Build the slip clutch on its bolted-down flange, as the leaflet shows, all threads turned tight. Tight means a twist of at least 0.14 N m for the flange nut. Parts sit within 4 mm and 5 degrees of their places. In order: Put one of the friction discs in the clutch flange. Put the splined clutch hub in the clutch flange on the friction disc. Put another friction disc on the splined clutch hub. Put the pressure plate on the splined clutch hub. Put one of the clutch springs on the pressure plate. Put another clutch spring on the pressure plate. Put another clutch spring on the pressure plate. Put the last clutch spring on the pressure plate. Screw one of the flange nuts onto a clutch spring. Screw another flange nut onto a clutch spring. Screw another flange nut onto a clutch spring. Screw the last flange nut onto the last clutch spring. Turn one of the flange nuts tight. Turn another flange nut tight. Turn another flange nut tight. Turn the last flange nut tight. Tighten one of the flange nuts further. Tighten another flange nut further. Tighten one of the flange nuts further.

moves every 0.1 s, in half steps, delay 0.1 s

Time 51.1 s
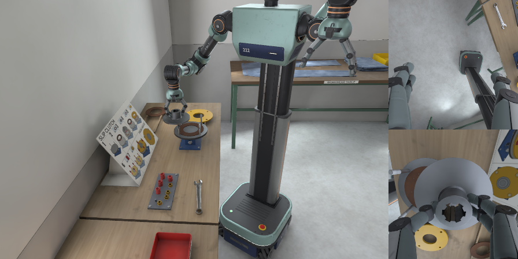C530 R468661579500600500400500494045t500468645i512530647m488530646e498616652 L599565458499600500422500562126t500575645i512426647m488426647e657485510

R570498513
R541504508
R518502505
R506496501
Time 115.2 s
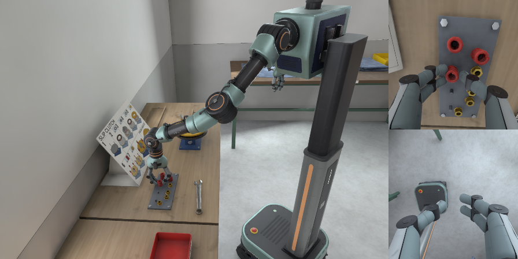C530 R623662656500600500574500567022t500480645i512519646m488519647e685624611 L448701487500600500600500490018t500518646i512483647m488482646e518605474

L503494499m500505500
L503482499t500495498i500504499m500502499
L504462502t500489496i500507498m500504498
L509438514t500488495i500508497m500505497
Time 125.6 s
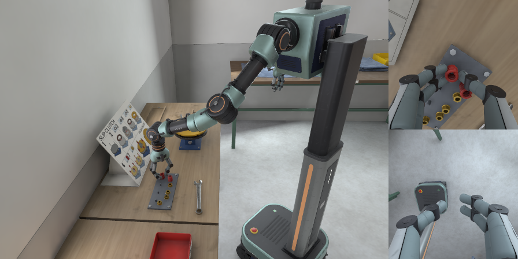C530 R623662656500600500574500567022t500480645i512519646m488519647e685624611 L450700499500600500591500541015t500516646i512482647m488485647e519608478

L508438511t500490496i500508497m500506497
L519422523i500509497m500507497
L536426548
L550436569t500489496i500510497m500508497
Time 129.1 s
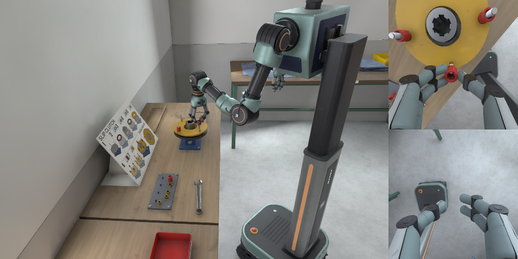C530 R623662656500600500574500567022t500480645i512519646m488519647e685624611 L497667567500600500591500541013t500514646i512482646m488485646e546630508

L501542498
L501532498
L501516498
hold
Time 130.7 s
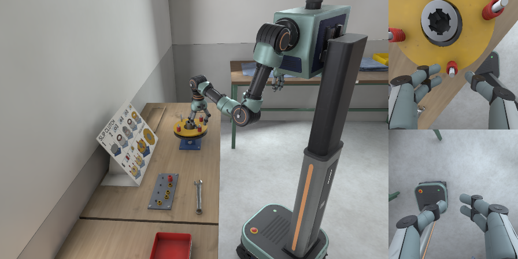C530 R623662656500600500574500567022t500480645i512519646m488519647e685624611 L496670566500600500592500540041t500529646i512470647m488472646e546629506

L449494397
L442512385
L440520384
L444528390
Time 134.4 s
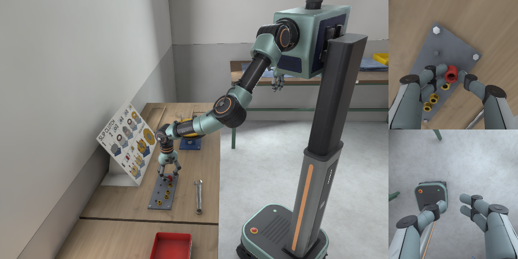C530 R623662656500600500574500567022t500480645i512519646m488519647e685624611 L459701495500600501591500541017t500516646i512482647m488483647e524605466

L502464501t500487496i500509498m500505498
L503438513i500509497m500507497
L505424530t500491496i500510497
L508424558
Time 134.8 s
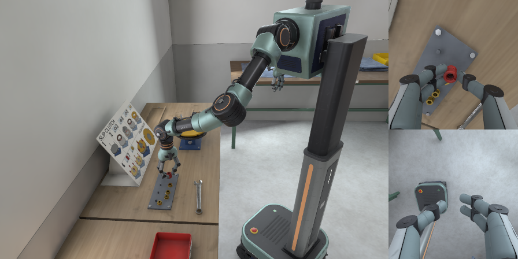C530 R623662656500600500574500567022t500480645i512519646m488519647e685624611 L460694496500600500591500541014t500513646i512482647m488483647e523600462

L513436581t500490496
L512446594t500489495i500511496m500508497
L511450596t500487495i500512496m500509497
L511452596t500487494
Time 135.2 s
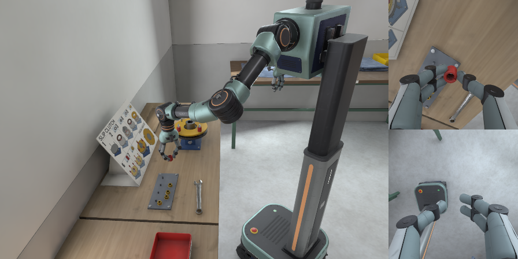C530 R623662656500600500574500567022t500480645i512519646m488519647e685624611 L461680511500600500591500541014t500513646i512482647m488483646e520599463

L512452594
L513452597
L513454597t500489495i500511496m500508497
L514460599t500491497i500510497m500507498
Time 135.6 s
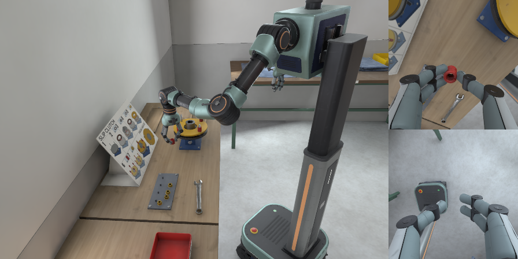C530 R623662656500600500574500567022t500480645i512519646m488519647e685624611 L463670532500600501591500541013t500513645i512482647m488483646e520608476

L514468604
L515478607
L513486606i500509497m500506498
L515492607
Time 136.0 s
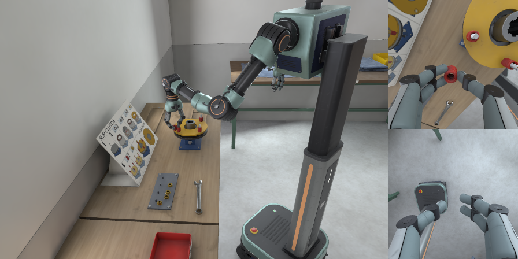C530 R623662656500600500574500567022t500480645i512519646m488519647e685624611 L466663554500600501591499541014t500514646i512482647m488483646e522617498

L515494607
L514496604
L513496606
L512498599t500490496
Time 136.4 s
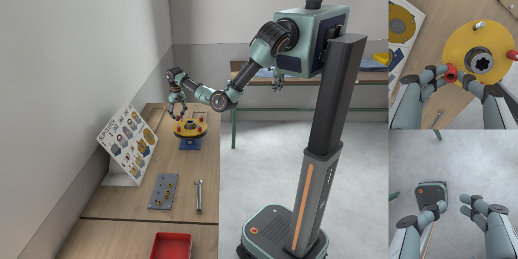C530 R623662656500600500574500567022t500480645i512519646m488519647e685624611 L468662577501600500591499541014t500514646i512482647m488483646e525618523

L512498587t500489495i500510496m500507497
L509498565t500490496i500509497m500506498
L506500537t500489496i500510497m500507498
L503500517t500491496i500509497m500506498
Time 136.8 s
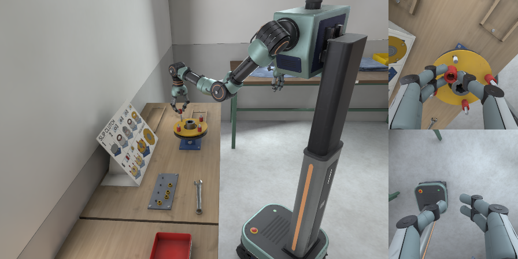C530 R623662656500600500574500567022t500480645i512519646m488519647e685624611 L470662596500600500591500541013t500513646i512482647m488483646e526613540

hold
hold
hold
hold
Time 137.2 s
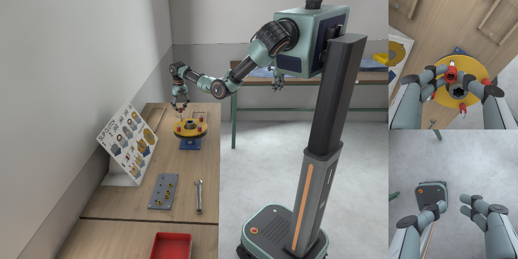C530 R623662656500600500574500567022t500480645i512519646m488519647e685623611 L471663599500600500591500541014t500514646i512482647m488483646e527612542

hold
L502498496
hold
L500498496
hold
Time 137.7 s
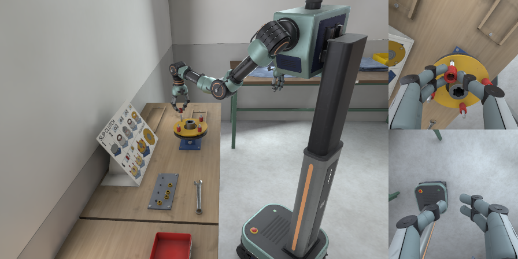C530 R623662656500600500574500567022t500480645i512519646m488519647e685624611 L471663599500600500591500541014t500514646i512482647m488483646e527612542

hold
L501498498
L503502499
L504510502
L505516503
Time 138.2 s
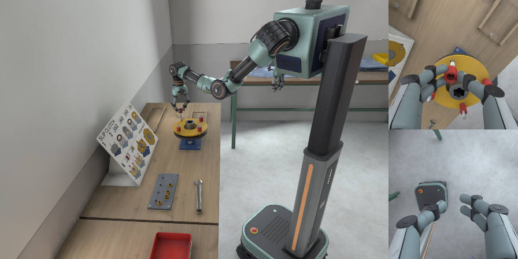C530 R623662656500600500574500567022t500480645i512519646m488519647e685624611 L471663599500600501591500541014t500514646i512482647m488483646e527612542

L504518500
L501526498
L501542498
L501546498
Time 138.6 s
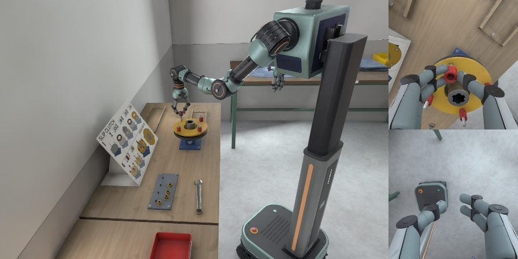C530 R623662656500600500574500567022t500480645i512519646m488519647e685624611 L471669599500600500591500541014t500514646i512482647m488483646e527612542

L502540496
L501524498t500490496i500511496m500508497
L502510496t500491497i500510497m500507498
L501500498
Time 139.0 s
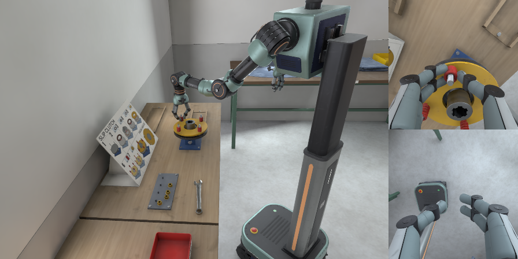C530 R623662656500600500574500567022t500480645i512519646m488519647e685624611 L471677599500600500591500541013t500514646i512483647m488483646e527612542

hold
hold
Lt500495498i500504499m500503499
L501498498500502500500t500499500i500499500m500499500
Lt500501500i500498500m500498500
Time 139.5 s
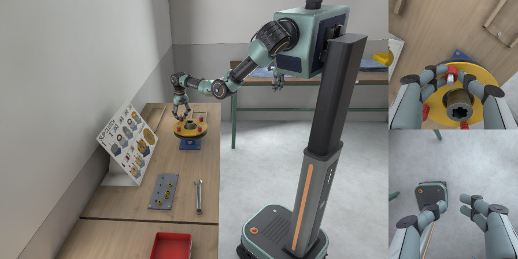C530 R623662656500600500574500567022t500480645i512519646m488519647e685624611 L471677599500600501591500541014t500514646i512483647m488483646e527612543

Lt500503500i500497500m500497500
Lt500504500i500497500m500496500
L502496496t500510500i500493500m500492500
L502486496t500514499i500489499m500488500
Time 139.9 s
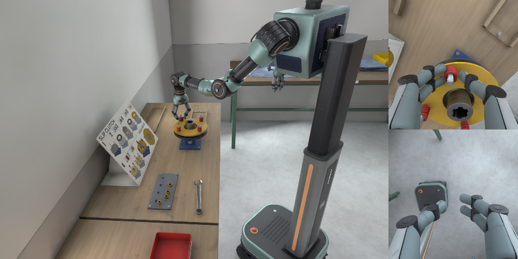C530 R623662656500600500574500567022t500480645i512519646m488519647e685624611 L471677599500600500592500540021t500518646i512479647m488480646e527612543

L502472496i500492499m500492500
L501454498
L501442498
L499450497
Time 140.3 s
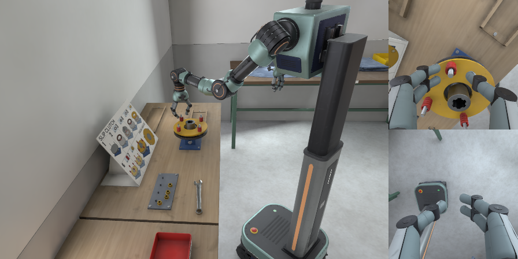C530 R623662656500600500574500567022t500480645i512519646m488519647e685624611 L471670599500600501592500540043t500531645i512470646m488471646e528613542

L499464497
L501480498
hold
hold
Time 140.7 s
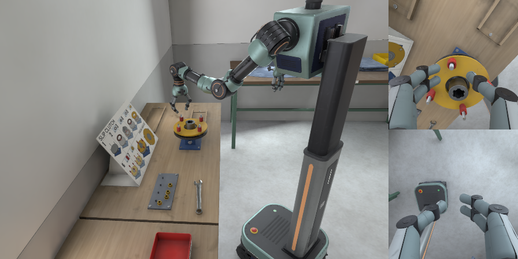C530 R623662656500600500574500567022t500480645i512519646m488519647e685624611 L471664599500600500592500540043t500531645i512470646m488471646e527612542

hold
Lt500502501i500498501m500497501
Lt500513503i500487503m500487503
Lt500526504i500472503m500473503
Lt500537500i500467501m500463500
Lt500532497i500469497
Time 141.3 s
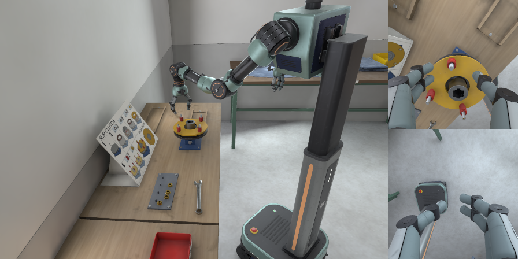C530 R623662656500600500574500567022t500480645i512519646m488519647e685624611 L471664599500600500592500540079t500549649i512452650m488452650e527612542

Lt500521496i500480497m500480497
hold
Li500496499
Lt500500499m500499499
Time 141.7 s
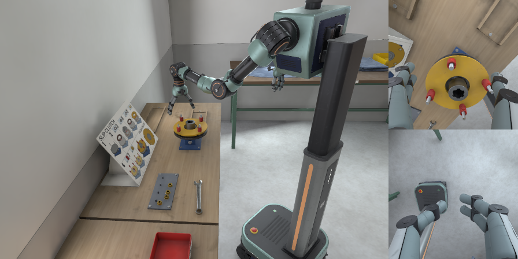C530 R623662656500600500574500567022t500480645i512519646m488519647e685624611 L471664599500600500592500540126t500576646i512426647m488426647e527612542

L499498488500506500500t500491500i500508500m500508500
L499500472500520500500t500488500i500512500m500512500
L496502446500540500500t500488500i500511499m500511499
L492504419502560501500t500491500i500510499m500510499
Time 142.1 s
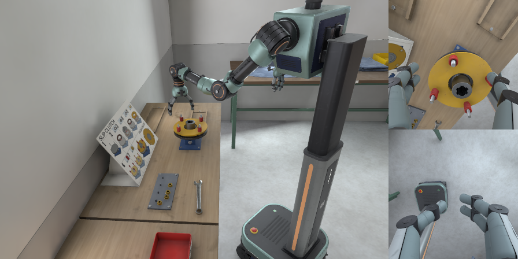C530 R623662656500600500574500567022t500480645i512519646m488519647e685624611 L471664596500600500595500530113t500566646i512436647m488436647e527613540

L489506398500576500500t500493500i500511500m500510500
L489508382500588500500t500494500i500512500m500512500
L488510379501594498500t500494500i500512500m500512500
L488510379501596498500t500493499i500512496m500511497
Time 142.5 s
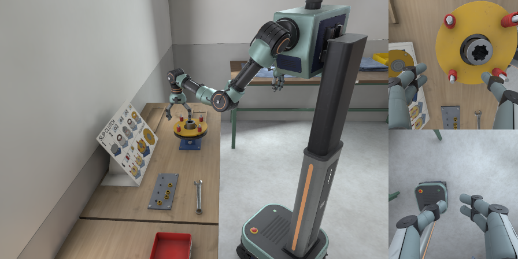C530 R623662656500600500574500567022t500480645i512519646m488519647e685623611 L468666574500600501596501473091t500557646i512449647m488449647e526619522

L489512377500596500500t500493500i500512491m500511492
L490516380500594500500t500492500i500513485m500513487
L490522380500596500500t500492498i500512488m500512487
L489530377500596500500t500491493i500511492m500511491
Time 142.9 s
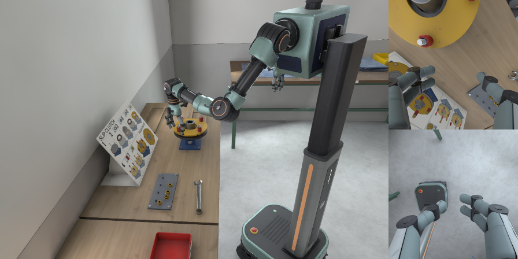C530 R623662656500600500574500567022t500480645i512519646m488519647e685624611 L466669548500600501556501417066t500548646i512466635m488465637e523617495

L489538377500596500500t500491490i500509497m500510496
L490544380500594500500t500489487i500504499m500504499
L490546385500592500500t500489490i500504500m500504500
L489548382500596500500t500491494i500502500
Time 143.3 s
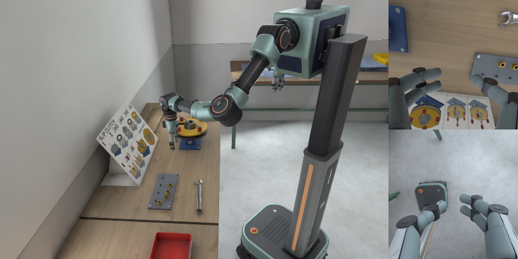C530 R623662656500600500574500567022t500480645i512519646m488519647e685624611 L463678522500600501489501401043t500535634i512475630m488474631e522607471

L490546385500594500500t500493498
L490544387500590500500t500494499
L492544397500582500500t500501501i500503499m500504498
L493546404500576500500t500498500i500501500m500501500
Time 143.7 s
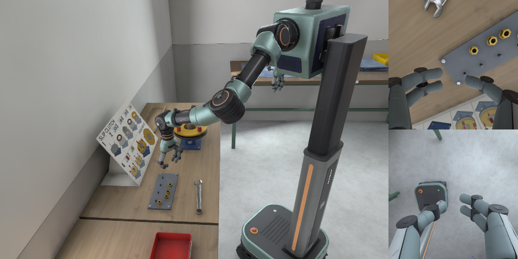C530 R623662656500600500574500567022t500480645i512519646m488519647e685624611 L461688498501600501430501428032t500526629i512477630m488476631e522597460

L495548423499562502500i500500501
L499544459499534502500i500499501
L502534487499512502500i500499500m500499500
L502516501
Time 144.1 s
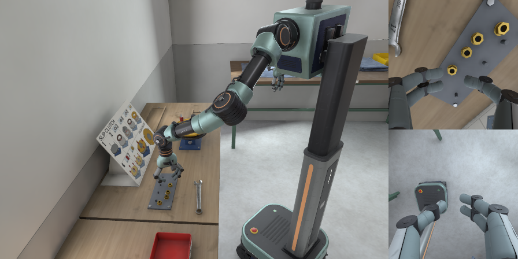C530 R623662656500600500574500567022t500480645i512519646m488519647e685624611 L459699485500600501410501457030t500525630i512477631m488478631e523599460

hold
L503498499500500500500
hold
hold
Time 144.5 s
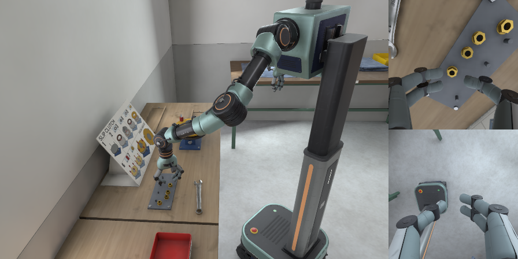C530 R623662656500600500574500567022t500480645i512519646m488519647e685624611 L459700485500600501409500458031t500525630i512477630m488477631e524601462

hold
L502496501
L504496502
L504496502
hold
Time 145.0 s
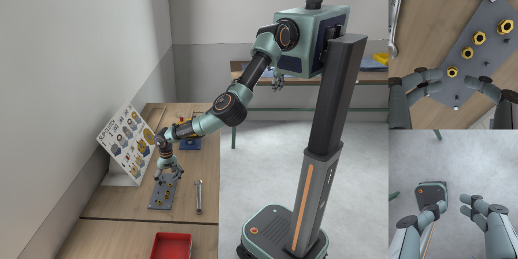C530 R623662656500600500574500567022t500480645i512519646m488519647e685624611 L459700485500600501409501458031t500525630i512477630m488477631e524601462

hold
L502508501
L502518505
L502528505
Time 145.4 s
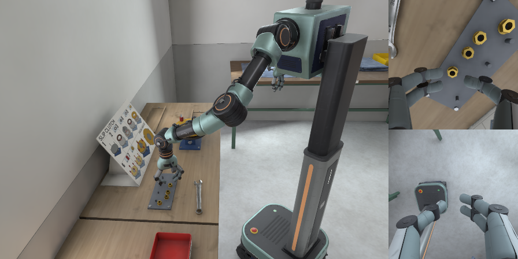C530 R623662656500600500574500567022t500480645i512519646m488519647e685624611 L459701485500600501409501458031t500525630i512477630m488477631e524601462

L501532503497502501500
L504528502
L504516502
L503506499
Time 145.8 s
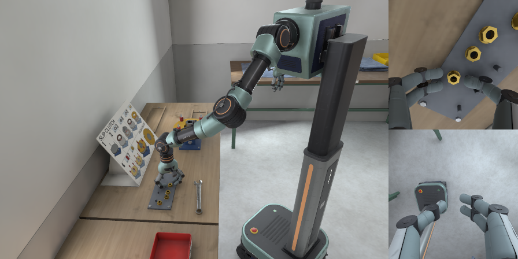C530 R623662656500600500574500567022t500480645i512519646m488519647e685624611 L459708486500600500409500459031t500525630i512477630m488477631e525607468

hold
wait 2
Lt500496500i500504500m500504500
Lt500495500
Li500505500m500504500
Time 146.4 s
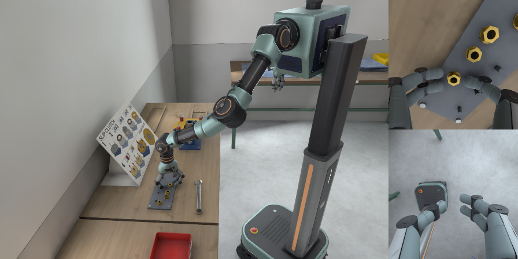C530 R623662656500600500574500567022t500480645i512519646m488519647e685624611 L459708486500600499409500459027t500523629i512478630m488479630e525607469

Lt500497500i500504500m500504500
Li500504501m500504501
Lt500498501i500504501m500504501
Lt500497501i500504501m500504501
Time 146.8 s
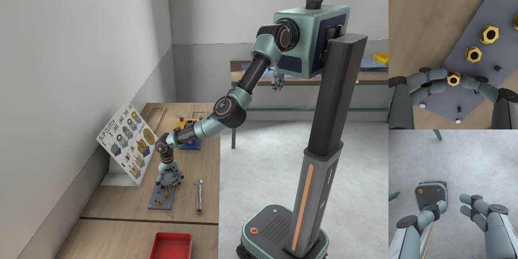C530 R623662656500600500574500567022t500480645i512519646m488519647e685624611 L459708486500600499409500459019t500519629i512483630m488483630e525607469

Lt500496500i500505500m500505500
Lt500496500i500505500m500505500
Lt500501500i500501500m500505500
Lt500500499m500500499
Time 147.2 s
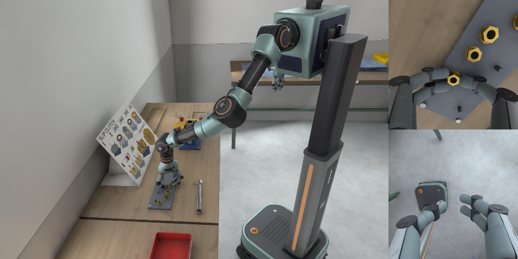C530 R623662656500600500574500567022t500480645i512519646m488519647e685624611 L459708486500600499409500459013t500517630i512486631m488488631e525607469

Lt500498499i500502499m500501499
L501500498t500496498i500503499m500501499
L501484498i500503499
L502462501502496501500m500502499
L502436514502474501500i500504498
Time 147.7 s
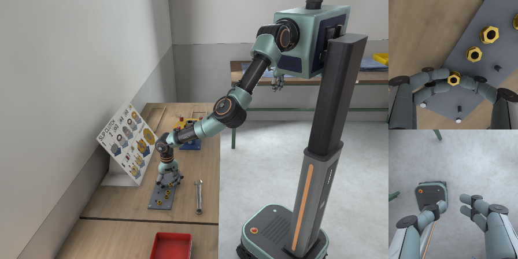C530 R623662656500600500574500567022t500480645i512519646m488519647e685624611 L459707486500600499409500459013t500517629i512486631m488488630e525607468

L505422530500450500500
L508434542500428500500
L509452552500414500500
L508464558500404500500
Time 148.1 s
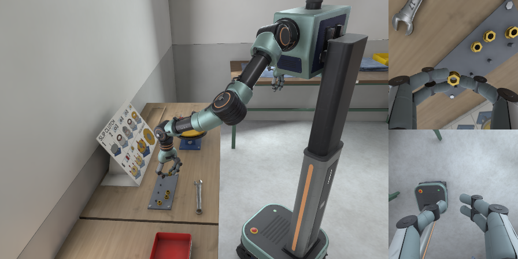C530 R623662656500600500574500567022t500480645i512519646m488519647e685624611 L460693492500600500427500432013t500517629i512486631m488488630e523598460

L507472557500404500500
L507476556500404500500
L507474556502404501500
L507474556502404501500
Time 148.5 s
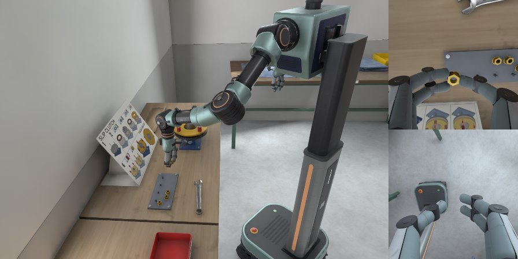C530 R623662656500600500574500567022t500480645i512519646m488519647e685624611 L461687504500600499488500401013t500517629i512486631m488488630e522600462

L507474556500402500500
L509474556500402500500
L508474558500402500500
L507474556500404500500
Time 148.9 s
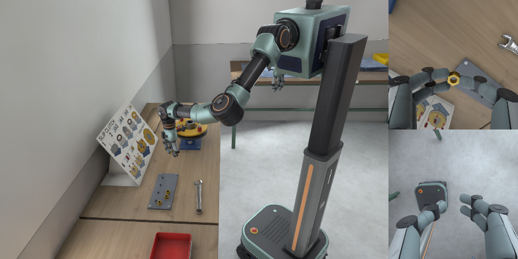C530 R623662656500600500574500567022t500480645i512519646m488519647e685624611 L462682516500600500556500417013t500517629i512486631m488488630e522604467

L507474556499404502500
L508474554499406502500
L507474556500406500500
L507474556500402500500
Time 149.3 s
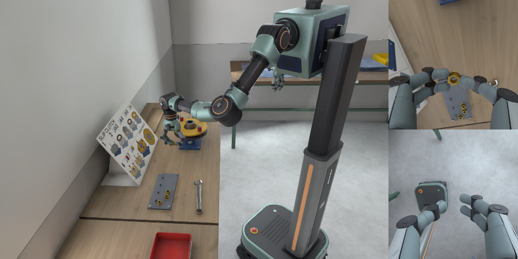C530 R623662656500600500574500567022t500480645i512519646m488519647e685624611 L463677528500600500596500472013t500517629i512486631m488488630e522609475

L507476556500404500500
L507478556499406502500
L507478556499404502500
L508480554500404500500
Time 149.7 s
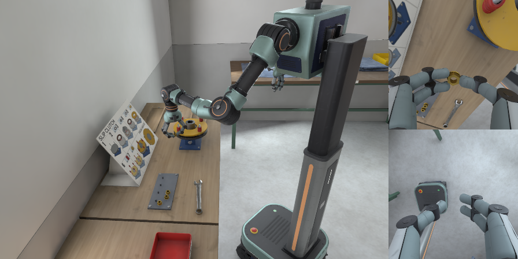C530 R623662656500600500574500567022t500480645i512519646m488519647e685624611 L464672541500600500591500542013t500517629i512486631m488488630e522614485

L508482554500404500500
L507486556499406502500
L508486558499404502500
L509486556501402503500
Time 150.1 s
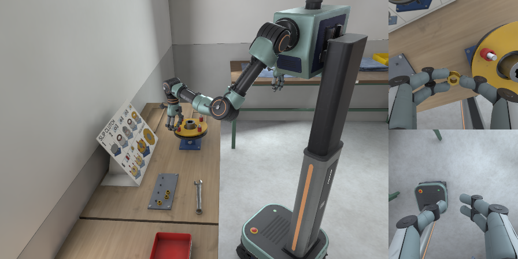C530 R623662656500600500574500567022t500480645i512519646m488519647e685624611 L466668553500600500543500590013t500517629i512486631m488488630e523618498

L508486554501404503500
L508490551500410500500
L507492548500416500500
L505498534500440500500
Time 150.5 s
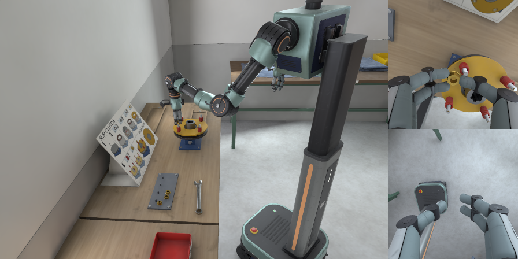C530 R623662656500600500574500567022t500480645i512519646m488519647e685624611 L467666565500600500474500597013t500517629i512486631m488488630e524619510

L503504520500462500500
L502504505500482500500
L502500501
hold
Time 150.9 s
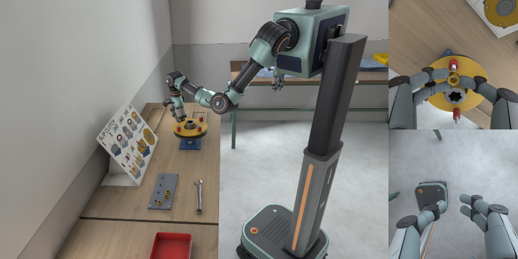C530 R623662656500600500574500567022t500480645i512519646m488519647e685624611 L468667570500600500445501584013t500517629i512486631m488488630e525620516

hold
hold
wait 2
L500498496
hold
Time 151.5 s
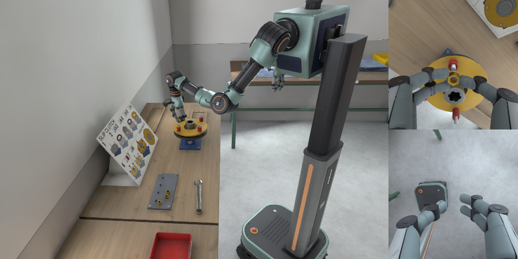C530 R623662656500600500574500567022t500480645i512519646m488519647e685624611 L468667570500600500445500584013t500517629i512486631m488488630e525620516

hold
hold
L503510499499500502500
L503522499496500503500
